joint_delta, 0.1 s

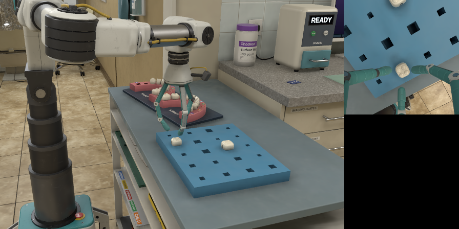R joints 67 84 -71 113 -95 86 -2, 392 -387 87, 0 0 -100, -86 -51 0, 43, tips 0 -28 199, 24 14 200, -24 14 200. Torso joints 361. Base. Camera 66 -1328 527, 29 88 -37, 95 -31 2

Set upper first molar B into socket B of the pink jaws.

R488499492498491482500499t500500501i500500500m500500500 B500500500
